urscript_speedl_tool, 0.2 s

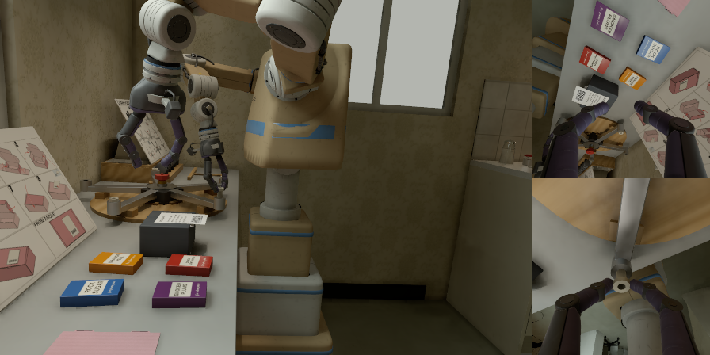R -129 244 1068, 25 96 -9, 43 -3 90, 20, tips 0 -18 146, 0 18 147. L -202 105 644, -18 95 26, -82 0 -58, 35, tips 0 26 146, 0 -25 146. Base. Camera 1125, 1 19 98, 100 -6 0

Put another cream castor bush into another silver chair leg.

speedl(in_tool([0.005, 0.000, 0.011, 0.00, 0.00, 0.00]), a=5) # right
rq_move(245) # right
set_thumb([0.000, 0.000, 0.000]) # right
set_index([0.000, 0.000, 0.000]) # right
speedl(in_tool([0.000, 0.000, 0.000, 0.00, 0.00, 0.00]), a=5) # left
rq_move(184) # left
set_thumb([0.000, 0.000, 0.000]) # left
set_index([0.000, 0.000, 0.000]) # left
set_base([0.000, 0.000, 0.00])
